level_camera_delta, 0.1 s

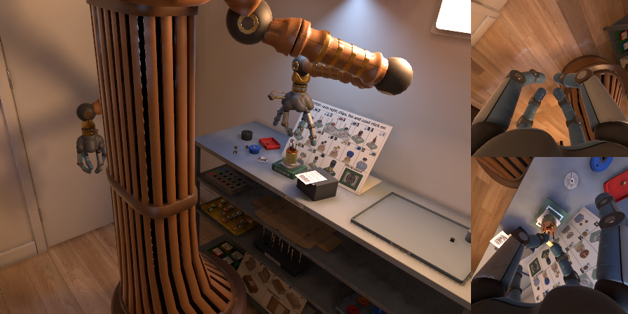R 277 602 1431, 0 100 0, 82 0 57, 11, tips 0 -15 178, 118 0 177, 0 16 178, -115 0 177. L -628 888 1548, 0 100 0, 63 0 77, 30, tips 0 25 179, 24 0 179, 0 -25 179, -25 0 179. Base. Camera 1589, 2 45 89, 100 -5 0

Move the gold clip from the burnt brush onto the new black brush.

R510500486499500500489t500511494i500500500m500483490r500500500 L500500500500500500501t500500501i500500500m500500500r500500500 B500500500
